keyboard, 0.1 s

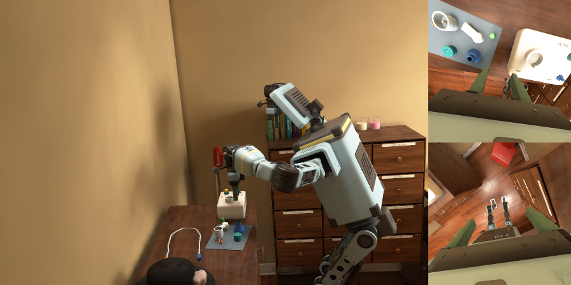R 285 516 2173, 0 100 0, 43 0 91, 110. L 33 700 1703, 0 100 0, 13 0 99, 48. Base. Camera 837, -2 25 97, 100 10 0

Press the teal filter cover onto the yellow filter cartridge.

L> d3 f1 s20 e1
